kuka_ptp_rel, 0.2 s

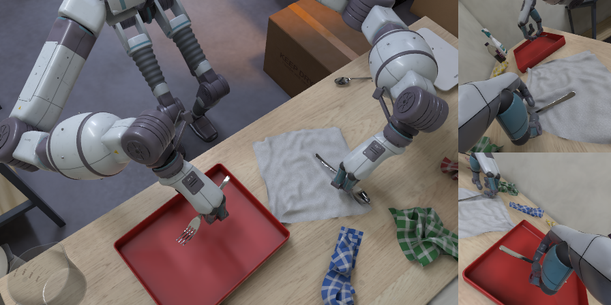R joints 87 56 -31 113 61 -87 27, 750 -314 920, 0 1 -100, 98 21 0, 0, tips 24 46 133, 28 67 135, 9 55 83. L joints 114 27 -65 70 99 -78 -47, 879 38 877, 0 1 -100, -7 100 1, 7, tips 24 -38 133, 26 -77 135, 9 -54 93. Torso joints 277. Base. Camera 1067 -472 1790, -41 29 -87, 58 81 0

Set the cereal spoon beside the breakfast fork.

L: PTP_REL {A1 -0.56, A2 -0.01, A3 0.00, A4 0.09, A5 -0.31, A6 0.37, A7 -0.18}
L: GRIP(6.8)
